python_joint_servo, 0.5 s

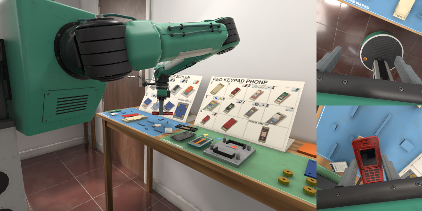R joints 103 22 -114 98 -80 70 -55, 573 -63 78, -1 0 -100, 81 58 -1, 49. L joints 104 60 -81 131 109 -101 74, 406 245 262, 0 0 -100, 0 -100 0, 110. Torso joints 579. Base. Camera -192 -579 305, 80 56 -21, 58 -82 3
right.servo_j([1.794, 0.392, -1.997, 1.706, -1.392, 1.215, -0.959])
right.gripper.move(0.049)
left.servo_j([1.810, 1.045, -1.408, 2.287, 1.904, -1.761, 1.284])
left.gripper.move(0.110)
torso.move(0.579)
base.move(0.000, 0.000, 0.000)

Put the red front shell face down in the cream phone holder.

right.servo_j([1.807, 0.279, -2.026, 1.657, -1.358, 1.167, -0.098])
right.gripper.move(0.047)
left.servo_j([1.812, 1.165, -1.386, 2.344, 1.928, -1.788, 1.228])
